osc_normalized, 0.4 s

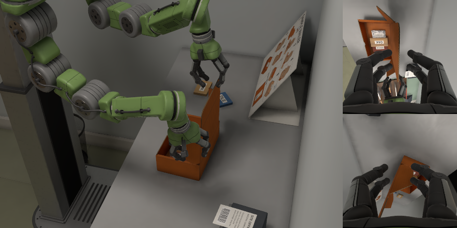R 584 -259 200, 14 31 -94, -93 -27 -23, 49, tips 18 -33 147, 18 32 147, -18 33 147, -18 -33 146. L 598 -59 329, 21 -2 -98, 98 -7 21, 33, tips 18 24 147, 18 -25 147, -18 -25 147, -18 25 146. Base. Camera 867 -1279 1253, -24 72 -65, 96 29 -4

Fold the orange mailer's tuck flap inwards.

[0.000, 0.000, 0.000, 0.000, 0.000, 0.000, 0.21, 0.000, 0.000, 0.000, 0.000, 0.000, 0.000, 0.000, 0.000, 0.000, 0.000, 0.000, 0.000, -0.005, -0.005, -0.217, 0.000, 0.000, 0.000, 0.73, 0.000, -0.018, -0.008, 0.000, 0.022, -0.007, 0.000, 0.022, -0.007, 0.000, -0.013, -0.007, 0.000, 0.000, 0.000]
